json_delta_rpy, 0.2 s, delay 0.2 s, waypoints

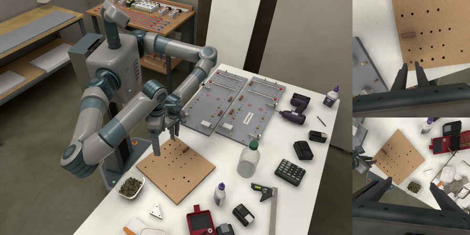R 425 -399 1165, 0 0 -100, 18 -98 0, 122. L 395 -117 866, 0 0 -100, -47 -89 0, 24. Base. Camera 696 -1010 1971, -22 67 -71, 96 29 -2

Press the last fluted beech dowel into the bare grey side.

{"right": {"position": {"x": 0.0, "y": 0.5, "z": 0.1}, "rotation": {"roll": -0.2, "pitch": 0.0, "yaw": 0.0}}, "left": {"position": {"x": 0.0, "y": 0.3, "z": -11.9}, "rotation": {"roll": 0.0, "pitch": 0.0, "yaw": 0.1}}, "base": {"forward": 0.0, "left": -0.1, "turn_left": 0.0}}
